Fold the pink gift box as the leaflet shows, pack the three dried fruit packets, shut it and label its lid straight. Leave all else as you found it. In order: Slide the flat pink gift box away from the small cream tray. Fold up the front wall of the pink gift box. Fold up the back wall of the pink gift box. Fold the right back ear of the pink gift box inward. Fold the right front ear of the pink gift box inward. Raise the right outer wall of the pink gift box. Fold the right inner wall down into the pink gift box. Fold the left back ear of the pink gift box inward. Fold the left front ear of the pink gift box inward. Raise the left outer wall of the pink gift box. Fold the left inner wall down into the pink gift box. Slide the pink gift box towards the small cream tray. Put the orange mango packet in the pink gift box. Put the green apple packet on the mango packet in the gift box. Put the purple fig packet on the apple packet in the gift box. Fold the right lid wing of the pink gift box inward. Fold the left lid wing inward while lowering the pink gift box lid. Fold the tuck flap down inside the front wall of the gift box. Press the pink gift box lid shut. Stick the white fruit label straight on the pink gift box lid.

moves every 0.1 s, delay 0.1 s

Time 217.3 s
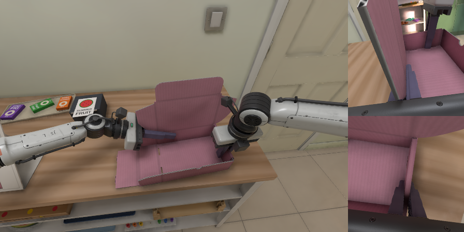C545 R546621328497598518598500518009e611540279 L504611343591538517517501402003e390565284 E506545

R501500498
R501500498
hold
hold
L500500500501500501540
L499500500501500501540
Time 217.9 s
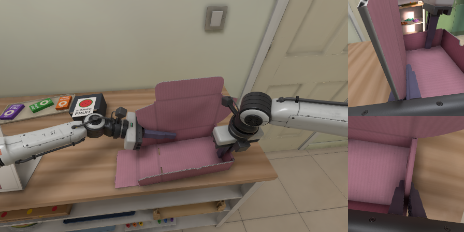C545 R546621327498598518599499517009e611540278 L504611343591538516517501401003e389565283 E506545

L499500500500500501540
L499500500500500501540
L500500501501500501540
L500500500500501501520
hold
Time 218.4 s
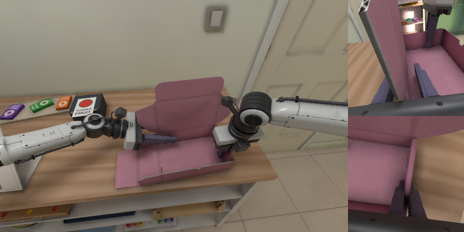C545 R546621327498598517599499517009e611540278 L503611343591538516517502401050e389564283 E506545

L500500501500500501500
hold
hold
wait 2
L498500499
L486501497500499502500
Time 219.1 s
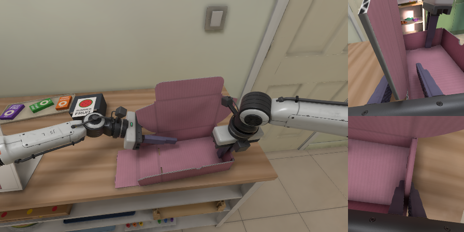C545 R546621327498598517599499517009e611540278 L503611343591539516516502401050e389564283 E506545

L472502494499499504500
L466504492497500513500
L466506491495500521500
L466506492494500525500
L466506492494500526500
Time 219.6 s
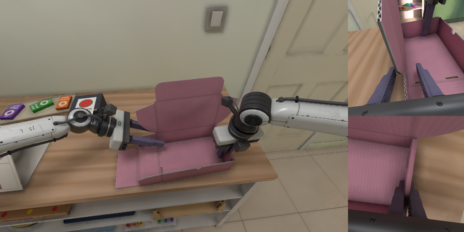C545 R546621327498598517599499517009e611540279 L490612340582555515517501401050e382553281 E506545

L466505492494500526500
L468505490495499524500
L481505478500499519500
L497505465505500513500
L513505463507500512500
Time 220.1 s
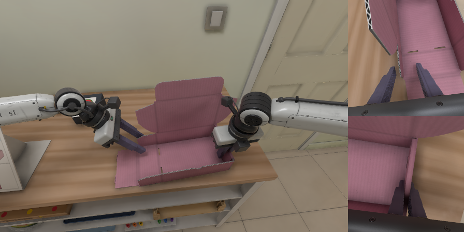C545 R546621327498598517599499517009e611540278 L474615331549586512517504402050e380538282 E506545

L524504470508499514500
L532504483508498516500e539497542
L535502496508497516500e554497549
L533501507508496515500e561496545
L528500513507496514500
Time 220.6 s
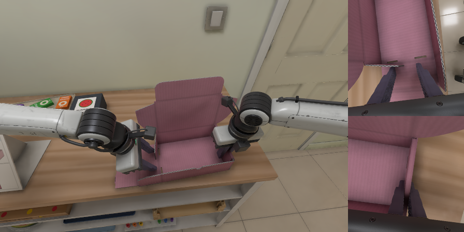C545 R546621327498598517599499517009e611540279 L488617320523593528516524404050e403537301 E506545

L521500516506497512500
L516500517505497510500
L510501516504498506500
L506498512502499503500
L503482502496500500500
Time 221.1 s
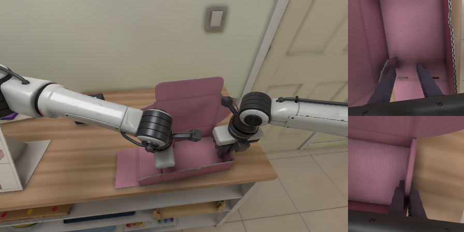C545 R546621327498598517599499517009e611540279 L497617329504592538516537408050e422536309 E506545

L502466490491500498500
L500460477487500498500
L499464466486500499500
L496478456488500501500
L493493447489500502500e500493499
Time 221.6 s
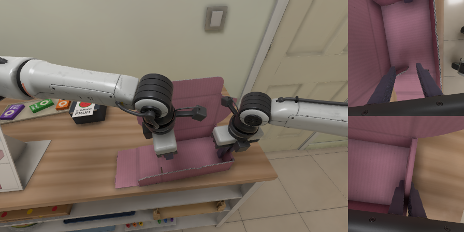C545 R546621327498598517599499517009e611540279 L498602320506597522517521404050e419528308 E506545

L492500443490499502500
L492502444491499503500
L493508447491500503500
L494516454491500502500
L497530472
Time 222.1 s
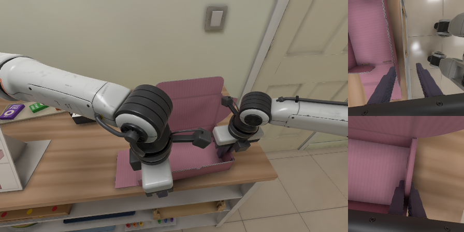C545 R546621327498598517599499517009e611540279 L493601291501600505517505402050e420527309 E506545

L497540491498500501500
L484536504
L470526513500500499500e464510487
L467515524500500496500e452501481
Re498500502 L474507533501500494500
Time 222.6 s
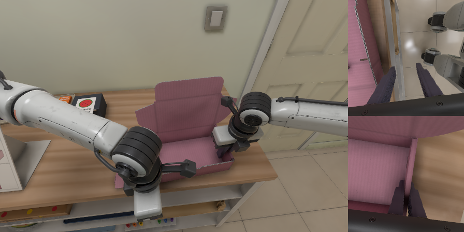C545 R546622327498598517599499517009e611541279 L484619288501600500517500401050e409538304 E506545

L491501539501500494500
L508500540502500494500
L523501530502500494500
L531500519501500495500
L534500508
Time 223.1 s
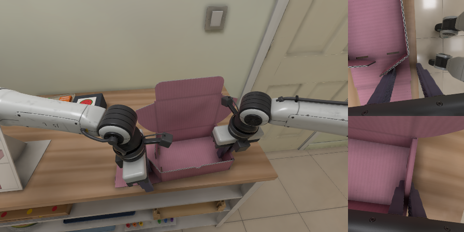C545 R546621327498598517599499517009e611539279 L486619306512599502517500401050e406537303 E506545

L532500500
L527500494
L521500492
L515500490
L510500491
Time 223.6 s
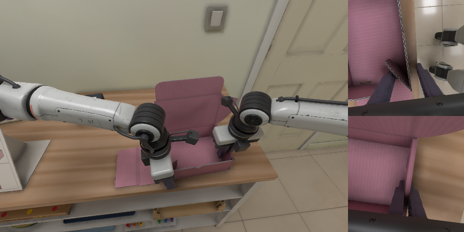C545 R546621327498598517599499517009e611539279 L500619305513599502517500401050e418539308 E506545

L505500494
hold
hold
hold
L492491509500500500518
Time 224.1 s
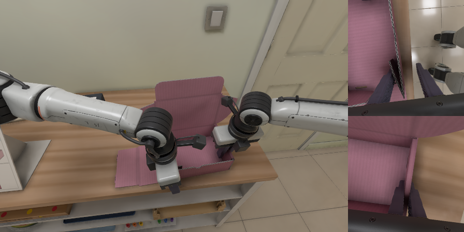C545 R546621327498598517599499517009e611539279 L502619303514599502517500401050e420539308 E506545

L482482517500500499500
L471479513501500494500
L463481503502500489500
L460489499504500486500
L461497500505500486500
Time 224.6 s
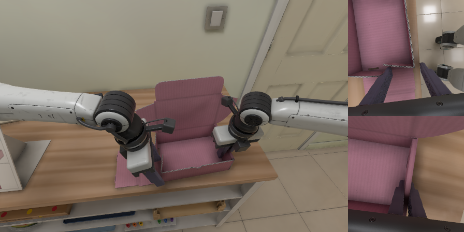C545 R546621327498598517599499517009e611539279 L487610307528596506517501401068e394537295 E506545

L461500501505500487500e442502441
L460500502504501486500e451500435
L460500502504501486500e458498431
L460500501505500486500
L461500501505501486500
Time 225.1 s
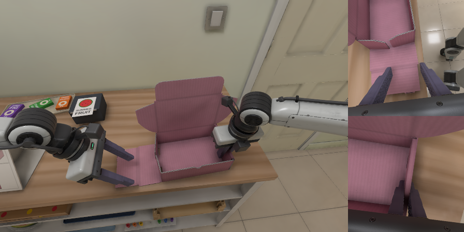C545 R546621327498598517599499517009e611539279 L465610308552584513517505402068e368537260 E506545

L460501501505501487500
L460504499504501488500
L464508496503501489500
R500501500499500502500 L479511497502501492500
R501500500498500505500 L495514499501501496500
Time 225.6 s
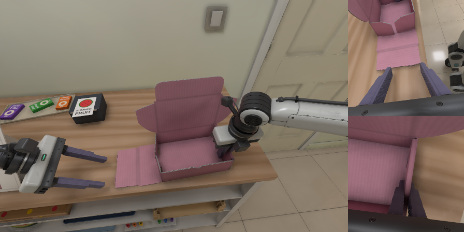C545 R546621327497598517599500517009e612540278 L447613308569570518518507402068e364534239 E506545

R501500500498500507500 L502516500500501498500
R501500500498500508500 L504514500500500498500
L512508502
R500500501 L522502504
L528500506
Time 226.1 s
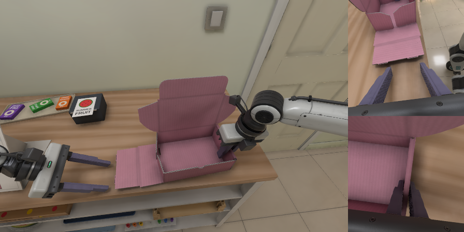C545 R546621327487598515598510517016e615541275 L452619308571568517517507402068e364536245 E506545

L529497505501501501500
R496500499500500500500 L526486504502503502500
R495500499501500498500 L521475503504505504500
R496500499501501496500 L515475503507507505500
R497500499501501496500 L512482503508509505500
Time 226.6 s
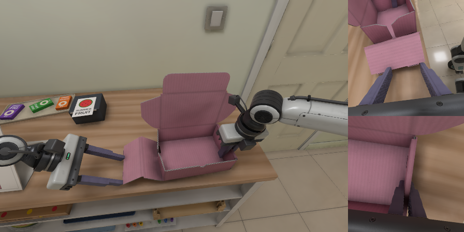C545 R547621327491598515598506518009e614540276 L462611310568572517510514401068e365537251 E506545

R497500500501501496500 L510487502508510505500
R497500500501500496500 L509489502509510506500
R497500500501500497500 L508490501509510506500
R497500500501500498500 L509490501509511506500
L511492502510515508500
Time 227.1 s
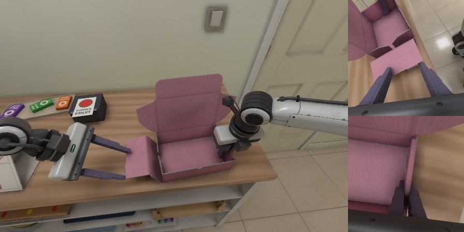C545 R546621327498599517598499517009e611540278 L467605311562576517489530405068e366537256 E506545

L512493503512519509500e507496524
L512493505513520510500
L511493505513520510500
L512493504513520510500
L513494505513520510500
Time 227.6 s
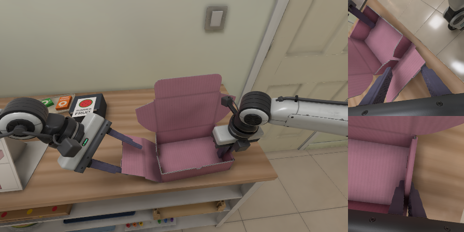C545 R546621327498599517598499517009e611540279 L473602313555582515454544423068e370535266 E506545

L514495506512521509500
L515495506511521508500
L516496505511521508500
L518497506512521508500
L522500507511522508500e523493529
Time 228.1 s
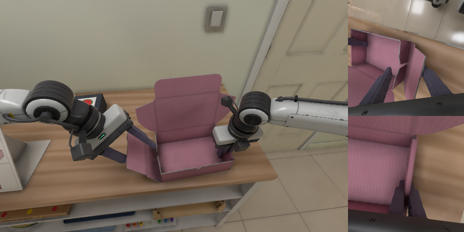C545 R546621327498599517599499517009e611540279 L482599316546588514420547463068e380533282 E506545

L524505508510521508500e529493531
R500500500500500499500 L523517507505514512500
L520528504500506517500
L511531502497501521500
L501530500496499524500
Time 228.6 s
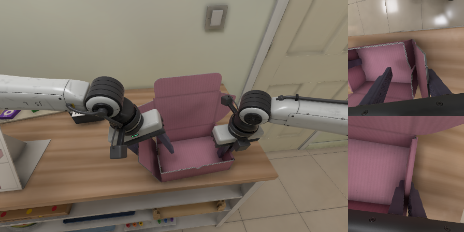C545 R546620327498599517599499517009e611539279 L492609319523597510404525485068e403530302 E506545

L495528498497498521500
L493525498497498516500
L494516498498499509500
hold
hold
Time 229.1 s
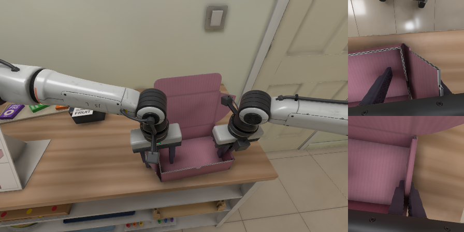C545 R546620327498599517599499517009e611539279 L490618318498600506401500483068e419531308 E506545

hold
hold
L501502501501500500460
L501502501501500500460
L501502501501500499460
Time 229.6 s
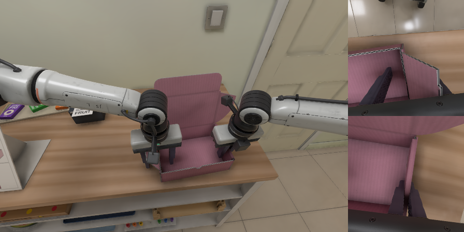C545 R546620327498599517599499517009e611539279 L490619318498600506401499483068e419531308 E506545

L501501500
L501501500500500500460
L503503501501501500460
L503505502502501500463
hold
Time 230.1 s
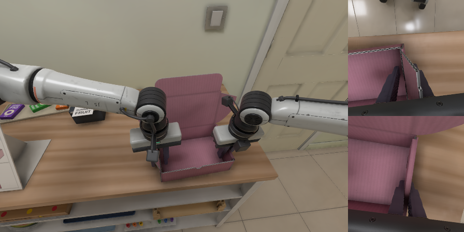C545 R546620327498599517599499517009e611540279 L490617318499600506402501482018e418531308 E506545

hold
hold
L501513501
L501518501
L501525501
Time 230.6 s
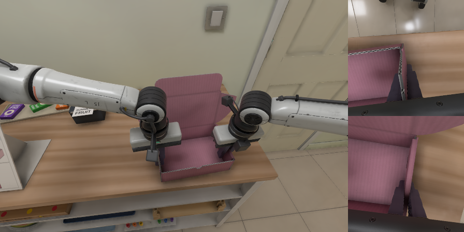C545 R546620327498599517599499517009e611540279 L490618319499600506401500483006e419531309 E506545

R499501502 L501532501
L501534501
R500502502500500500500 L500502503499500500500
hold
hold
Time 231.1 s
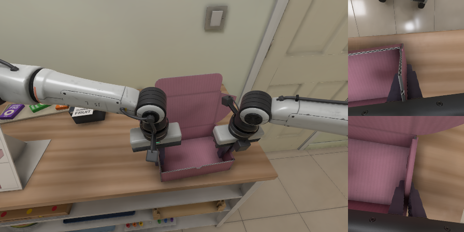C545 R546620327498599517599499516009e611540279 L490617319499600506401500483006e419531308 E506545

L501503501
hold
L500500501500500500500
hold
hold
hold
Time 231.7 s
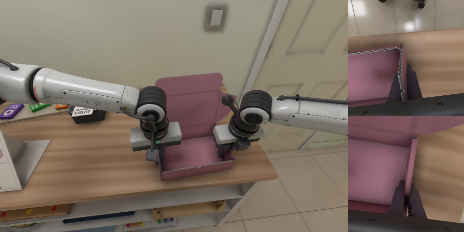C545 R546620327498599517599499516009e611540279 L490617319499600506401500483005e419531308 E506545

L500501500500500500540
L500502500500500500540
L500502500500499500540
L500503500500499500540
L500503500500500500540
L499503500500500500540
L499504500500500500523
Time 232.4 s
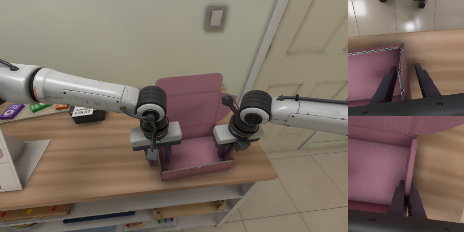C545 R546620327498599517599499516009e611540279 L490617319499600506401500483045e419531308 E506545

hold
hold
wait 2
L499503500
L499501500
L498488500501500497500
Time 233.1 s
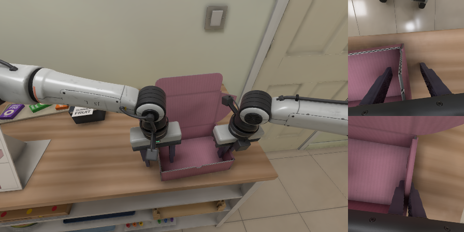C545 R546620327498599517599499516009e611540279 L490617319499600506401500483068e418531308 E506545

L497472499502499494500
L494462498502498490500
R503502500 L489462497502497487500
L479475496502494482500
L470486495501491478500
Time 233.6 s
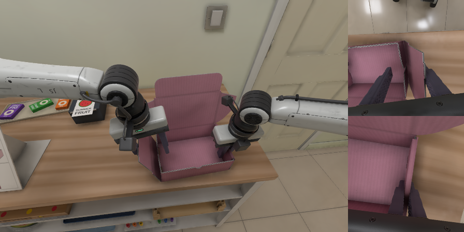C545 R546620327498599516599499517009e611540279 L486602318517598510404519480068e404526302 E506545

L467495493499488478500
L467499493496485480500
L468502493494483481500
L468504493493482483500
L471505493490481485500
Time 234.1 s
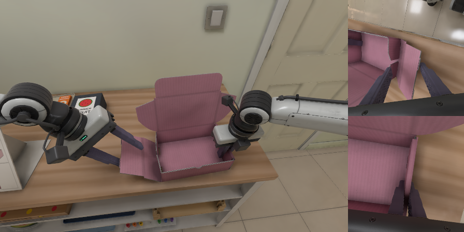C545 R546620327498599516599499517009e611540279 L469600314550585514427551454068e372534270 E506545

L477505493488481487500
L481505494486481490500
L484505494485481492500
L486505494484481492500
L486505494485481491500
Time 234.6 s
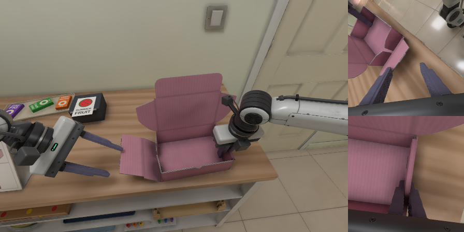C545 R546620327498599517599499517009e611540279 L457603311562577515464545418068e364535247 E506545

L485505495485481491500
L485505495484481492500
L487509495484481493500
L488514495484481493500
L490518496485482493500e500502494
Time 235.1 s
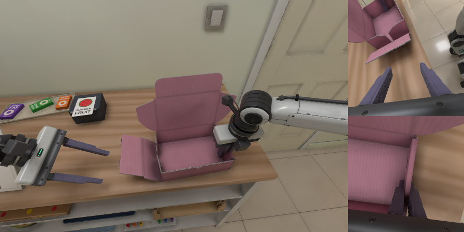C545 R546620327498599516599499517009e611540279 L449607308568572517503520402068e363534238 E506545

L492520497486485495500e500503499
L495513498491492497500e500502501
hold
L500500500500500500500
hold
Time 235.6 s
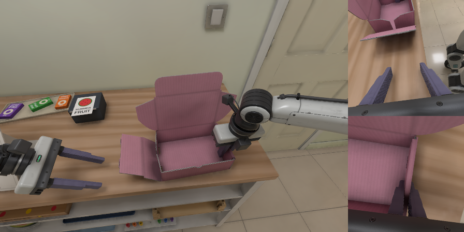C545 R546620327498599516599499517009e611539279 L447612307569570517518506402068e363534238 E506545

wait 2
L517499504502501501500
L534498507503503501500
L542496508504504502500
L540495508506506503500e505505535
L529491506509510505500e505501529
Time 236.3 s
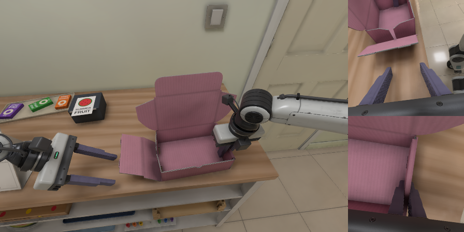C545 R546620327498599516599499517009e611539279 L459611309568571517514511402068e364536247 E506545

L517488504512513508500
L510487503513515510500
L509487503512516510500
L509490503512516509500
L509492503512517509500
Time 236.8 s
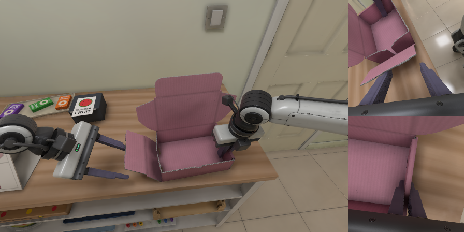C545 R546620327498599517599499517009e611539279 L469605312561578516483533407068e368536260 E506545

L508494503511517509500
L508494504511517509500
L509494503511517508500
L510493503511518508500e509494520
L512494504511518508500e511493522
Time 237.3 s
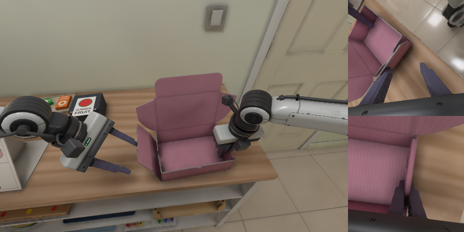C545 R546620327498599516599499517009e611539279 L474602313554583516453545424068e371535268 E506545

L513495505510518508500e512493522
L513496504509519507500
L514496504509519507500
L516497505510519507500
L519500506510519507500
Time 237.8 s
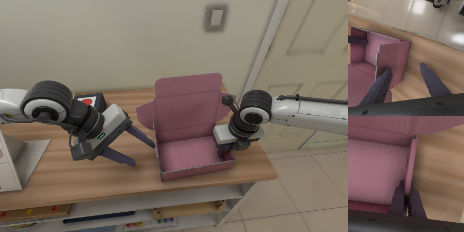C545 R546620327498599517599499517009e611539278 L480599316546587514424547455068e379532280 E506545

L522505506509518507500
L524510506507516508500
L520519504502510513500e539494534
L515526502498503517500
L506529500496499520500
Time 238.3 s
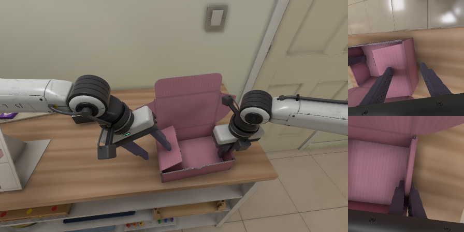C545 R546620327498599516598499517009e611539279 L492604319532594513407534487068e400529300 E506545

L499529499496498521500
L494528499496498519500
L492526498497498515500
L494516499499499509500
L497506500
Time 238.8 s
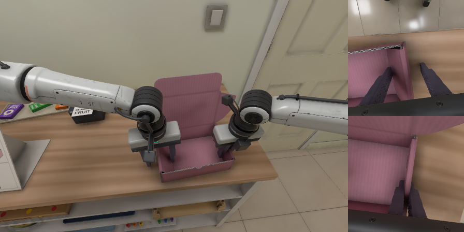C545 R546620327498599516598499517009e611539279 L491618318501600507402503483068e418530308 E506545

hold
hold
L500499500500500500462
L500498500
L499498500
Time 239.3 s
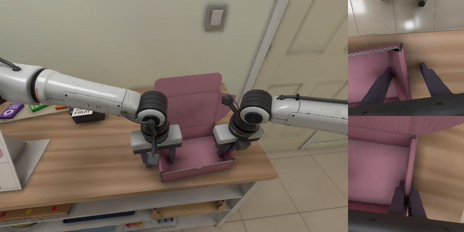C545 R546620327498599516598499517009e611539279 L490619318498600508402500482068e420530308 E506545

L498497499
L495495499
L489493498
L488492498
L488495498
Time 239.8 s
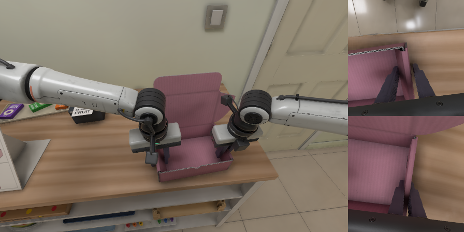C545 R544620327495599516598502518009e611540279 L490616318500600508402502482034e417529307 E506545

R510502502500501496500 L494503499499500503506
L499511500499500503500
L499510500
hold
hold
